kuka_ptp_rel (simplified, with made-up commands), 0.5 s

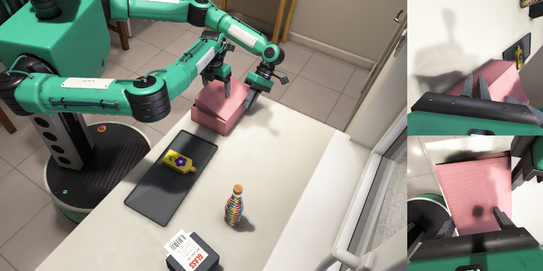R joints 101 3 -101 84 93 -83 11, 586 94 832, 14 -6 -99, 93 -34 15, 84. L joints 81 24 -84 56 122 -83 -18, 712 96 785, -26 -59 -77, -63 -50 60, 12. Torso joints 464. Base. Camera 724 -764 1651, -13 61 -78, 97 23 2

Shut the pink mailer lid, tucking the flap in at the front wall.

R: PTP_REL {A1 -1.67, A2 0.67, A3 3.18, A4 -1.62, A5 5.60, A6 -1.85, A7 -2.58}
R: GRIP(109.5)
L: PTP_REL {A1 0.02, A2 0.13, A3 0.01, A4 0.28, A5 -0.02, A6 0.09, A7 0.12}
L: GRIP(12.2)
